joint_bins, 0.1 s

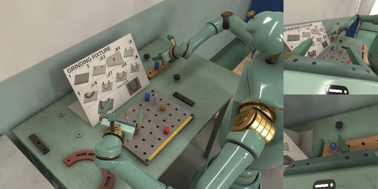R joints 97 50 -108 113 50 -86 -56, 599 -269 104, 78 -21 -59, -26 -96 0, 43. L joints 38 65 -15 91 -56 84 -105, 494 309 283, 23 -97 -7, -96 -22 -16, 110. Torso joints 305. Base. Camera 192 858 960, 29 -66 -70, -90 -43 3

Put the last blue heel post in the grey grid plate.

125 127 127 126 124 130 129 99 128 128 128 128 128 128 128 255 128 128 128 128
